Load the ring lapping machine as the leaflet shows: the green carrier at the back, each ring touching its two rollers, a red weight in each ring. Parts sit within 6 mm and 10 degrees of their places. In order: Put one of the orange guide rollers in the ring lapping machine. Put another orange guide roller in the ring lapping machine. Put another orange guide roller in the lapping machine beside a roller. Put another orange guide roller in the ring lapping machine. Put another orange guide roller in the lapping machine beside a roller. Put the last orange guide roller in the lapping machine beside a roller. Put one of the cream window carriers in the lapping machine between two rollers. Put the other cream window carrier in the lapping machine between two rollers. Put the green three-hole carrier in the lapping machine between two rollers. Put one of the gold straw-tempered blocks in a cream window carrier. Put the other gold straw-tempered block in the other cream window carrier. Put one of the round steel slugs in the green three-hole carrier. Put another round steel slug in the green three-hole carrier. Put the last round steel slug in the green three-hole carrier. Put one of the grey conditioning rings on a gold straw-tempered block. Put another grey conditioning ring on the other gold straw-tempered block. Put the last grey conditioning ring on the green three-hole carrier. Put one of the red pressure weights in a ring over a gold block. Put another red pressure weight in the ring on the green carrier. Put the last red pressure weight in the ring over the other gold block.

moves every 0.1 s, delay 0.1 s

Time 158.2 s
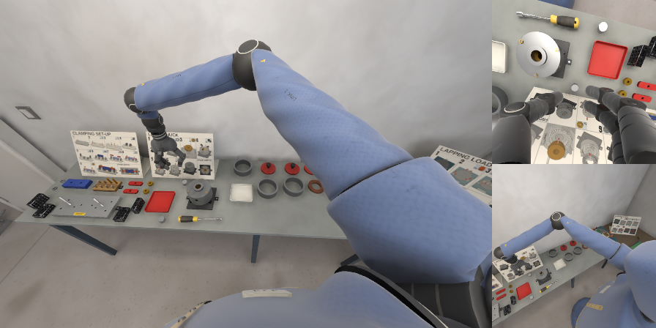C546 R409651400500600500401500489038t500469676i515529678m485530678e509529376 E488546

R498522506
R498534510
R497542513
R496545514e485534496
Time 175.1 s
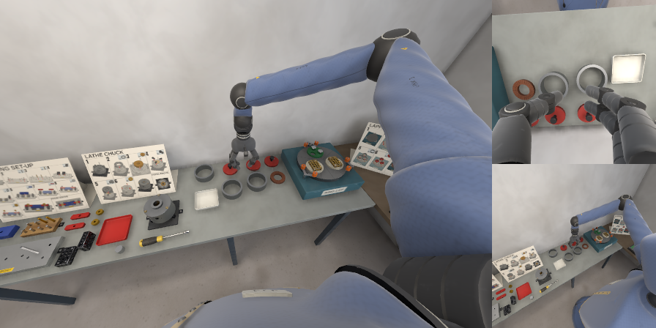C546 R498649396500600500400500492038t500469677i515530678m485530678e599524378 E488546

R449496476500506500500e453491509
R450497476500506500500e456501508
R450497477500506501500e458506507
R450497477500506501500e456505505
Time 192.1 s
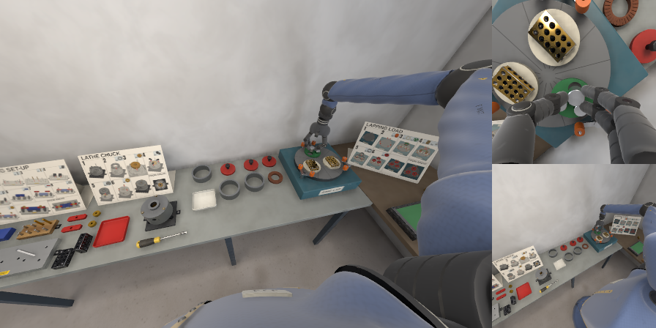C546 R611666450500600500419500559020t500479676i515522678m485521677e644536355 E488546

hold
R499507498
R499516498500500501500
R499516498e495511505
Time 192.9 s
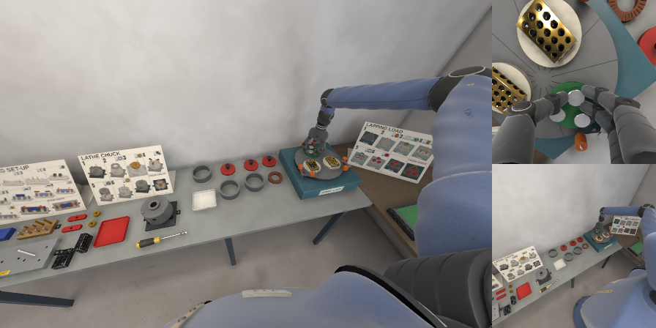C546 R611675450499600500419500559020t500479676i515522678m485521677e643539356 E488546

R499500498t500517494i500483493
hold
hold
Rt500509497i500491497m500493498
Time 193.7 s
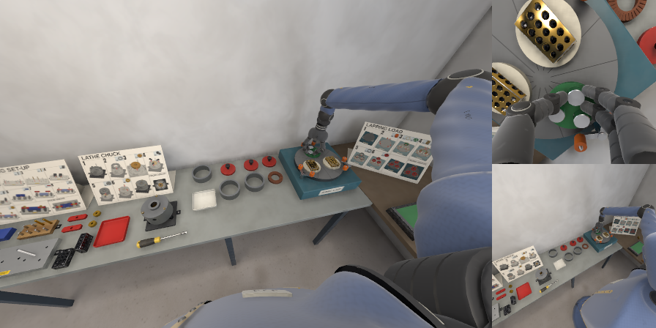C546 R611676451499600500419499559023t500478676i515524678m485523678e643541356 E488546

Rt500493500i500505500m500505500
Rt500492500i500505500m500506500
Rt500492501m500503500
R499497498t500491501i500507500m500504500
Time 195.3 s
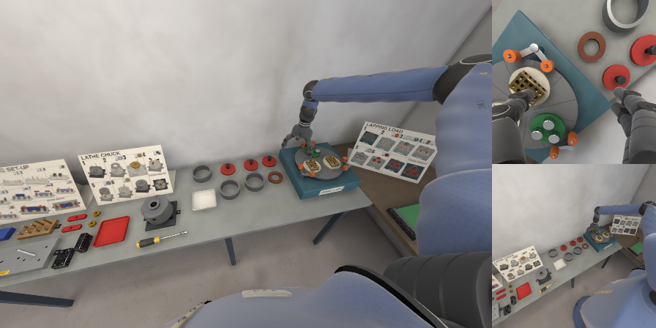C546 R578661436500600501419500559141t500416677i515580678m485581678e642533357 E488546

R451506478e481506514
R451508479e479509515
R452510479e478509515
R452511479e477508515
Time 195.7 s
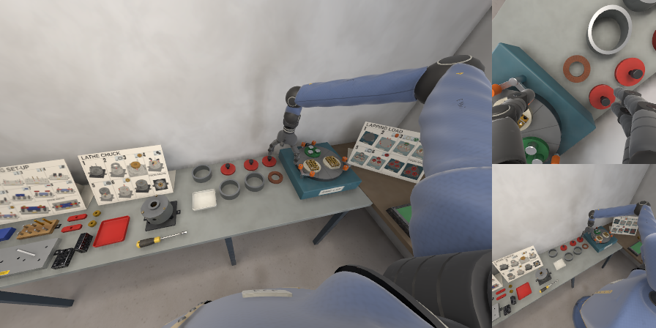C546 R557665427500600500419500559140t500418677i515580678m485581678e634535363 E488546

R453514479
R454516479
R455519480
R457523481e471517515
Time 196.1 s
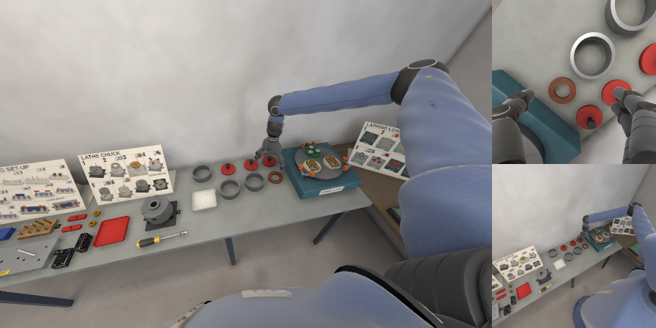C546 R536672419500600500419500559140t500418677i515580678m485581678e623539370 E488546

R461527482e472516514
R466529485
R476526489
R486520493
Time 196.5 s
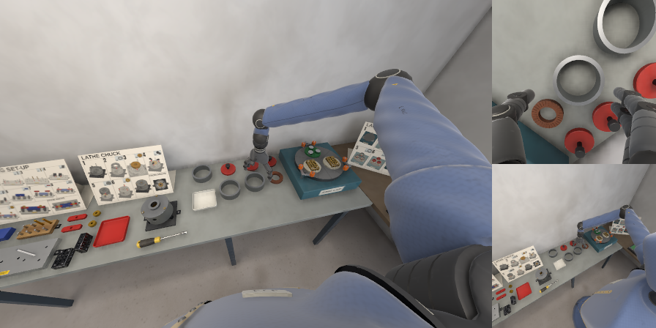C546 R521685412500600500419500559140t500418677i515580678m485581678e610546376 E488546

R494510497
R498502498
hold
hold
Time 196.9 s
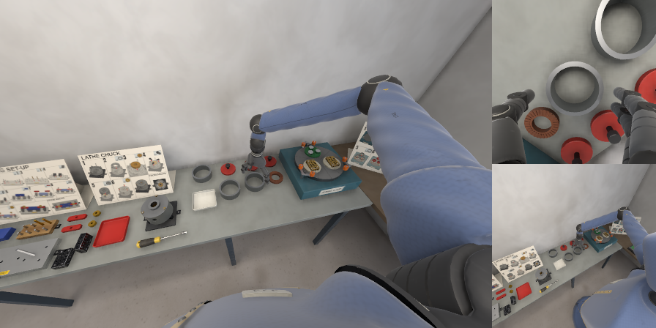C546 R518689411500600500419500559140t500418677i515580678m485581678e607551377 E488546

R499508500
R498517500500501500500
R498520499
R499517500e493510502
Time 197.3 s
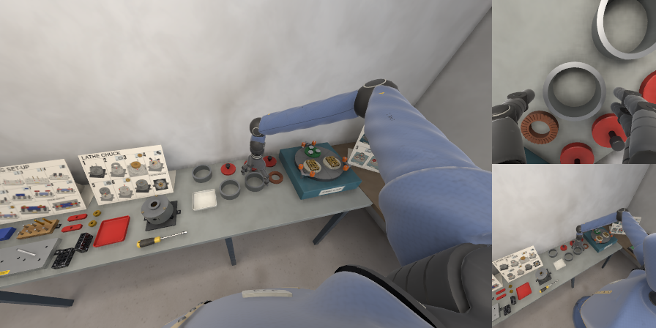C546 R518694411500600500420500559140t500418677i515580678m485581678e606554378 E488546

R500514499
R500509499
R500505498
hold
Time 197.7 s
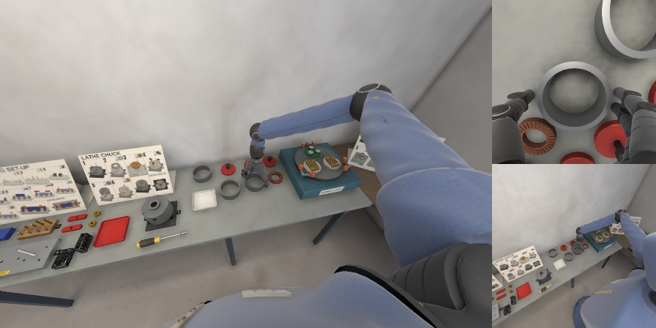C546 R518701411500600500420500559140t500418677i515580678m485581678e604557378 E488546

R499499499500500499500
hold
R499498499
hold
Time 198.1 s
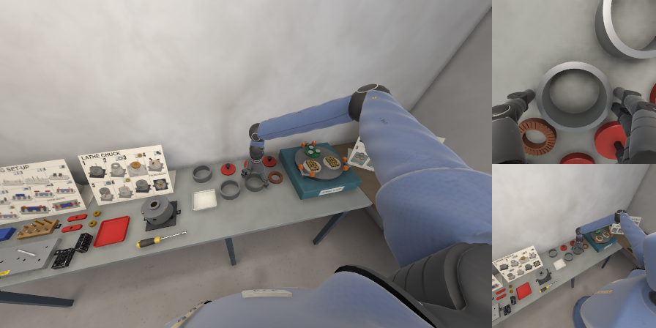C546 R518701411500600500420500559140t500418677i515580678m485581678e604558378 E488546

hold
Rt500505500i500496500m500496500
hold
Ri500496500m500496500
Rt500502500i500496500m500496500
Rt500502500i500496500m500496500
Ri500496500m500496500
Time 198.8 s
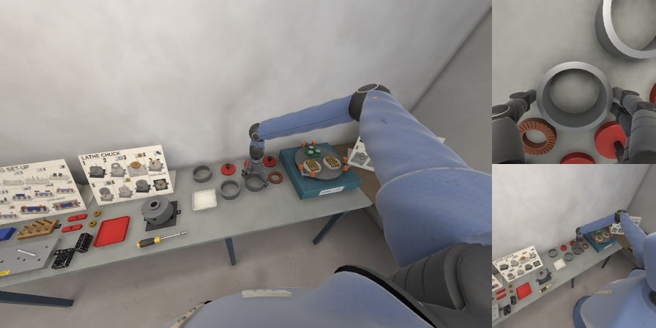C546 R518701411500600500420500559128t500423677i515574678m485574678e604557378 E488546

Rt500503500i500496500m500496500
Rt500503500i500501500m500496500
Rt500503500i500501500m500496500
Rt500499500i500499500m500501500
Rt500508501i500492501m500493501
Rt500518502i500484502m500485502
Rt500526501i500479501m500479501
hold
Rt500525501i500479501m500479501
Ri500479501
hold
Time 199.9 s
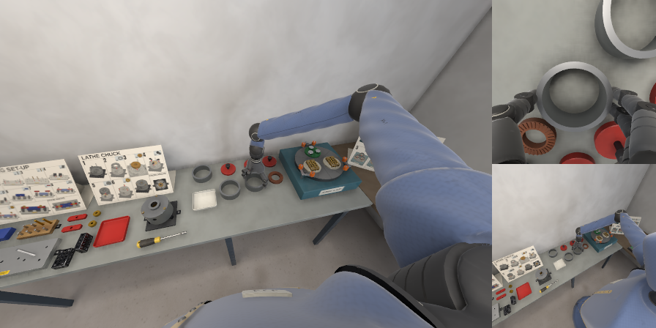C546 R518701411500600500420501559119t500429677i515571678m485570678e604557378 E488546

hold
R500491499
R501481499
R507469501501498501500
R515457501
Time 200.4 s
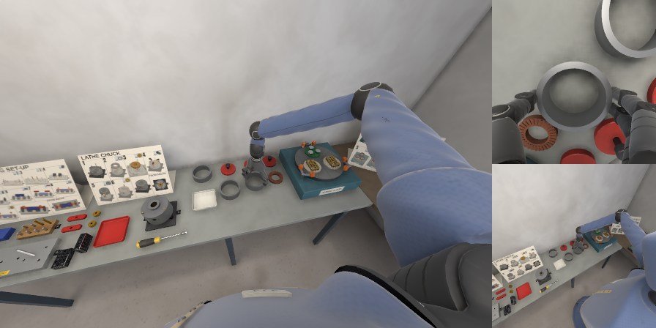C546 R519697411500600500419500559119t500428677i515570678m485570679e605556377 E488546

R526455502500497500500e527472491
R533457504500496500500e530473487
R539463505500497500500e533478484
R542466507500497499500e532483483
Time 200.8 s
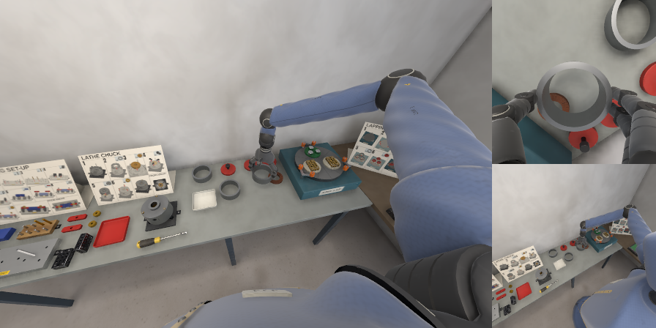C546 R531681413499600501416499555119t500428677i515570678m485570679e617545373 E488546

R544469507499497499500e532483482
R545470506499497500500e530485481
R545472506500497500500e531487479
R546475506500497499500e530492479
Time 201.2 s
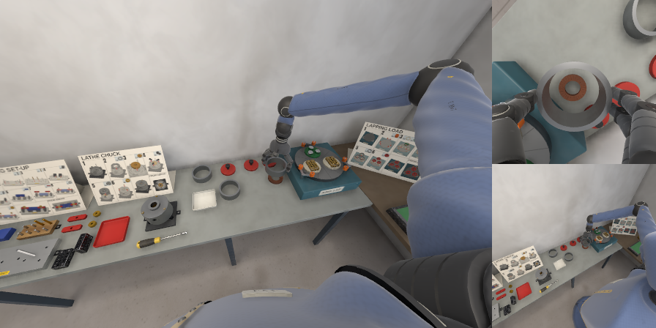C546 R551669416499600500414499551119t500428677i515570678m485570679e632537364 E488546

R547475507500496499500e528492479
R547477507500496499500e526490479
R548479507500497499500e525494479
R548479507500497500500e525495478
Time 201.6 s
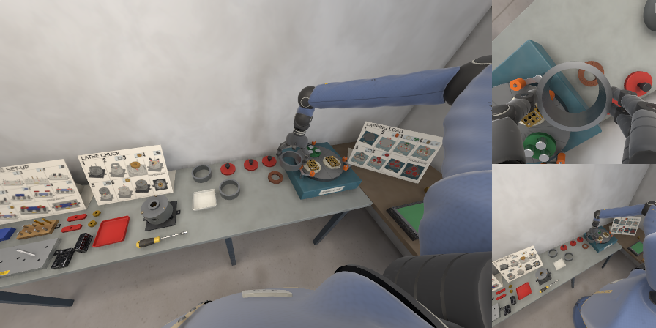C546 R572660419499600500411499545119t500428677i515570678m485570679e645533354 E488546

R549482506500497500500e521496480
R549483507500497499500e519496481
R549484507500497499500e518500482
R549486507500497499500e516499483
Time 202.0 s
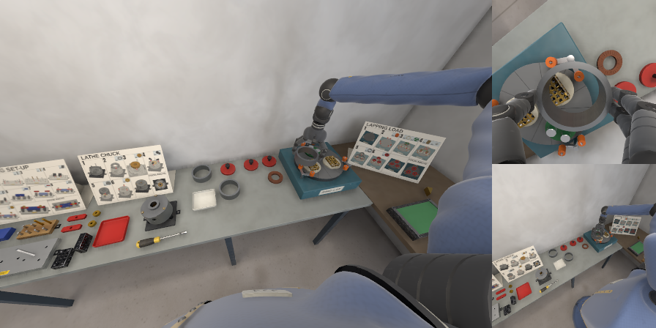C546 R594654423499600500409499541119t500428677i515570678m485570679e656530344 E488546

R550489506500497499500e514501485
R550491507501497499500e513503486
R550495507501497499500e510503489
R549499506500497499500e507503492
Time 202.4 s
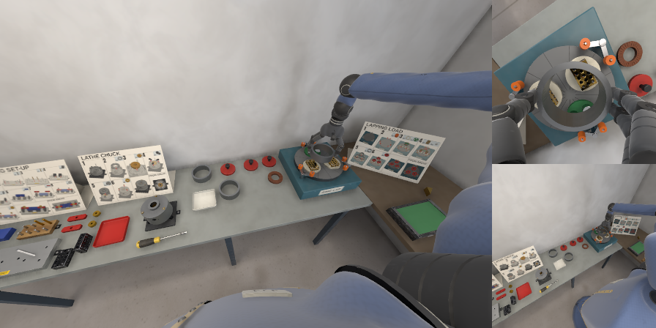C546 R616652427499600500407499536119t500428677i515570678m485570679e664531335 E488546

R546506506500497499500e505507495
R541512506501497499500e503510498
R529515503e499509503
R516513501501499499500e496506506
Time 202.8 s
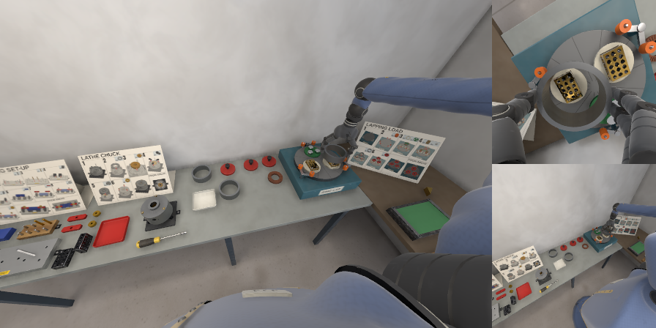C546 R636658430499600500405499532119t500428677i515570678m485569679e667534331 E488546

R505505500
hold
hold
hold
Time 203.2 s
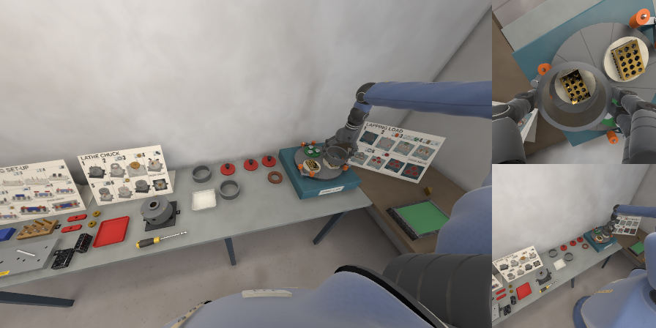C546 R639662430499600500405499531119t500428677i515570678m485569679e667535331 E488546

R497501498
R496507497
R497507498
R498504499
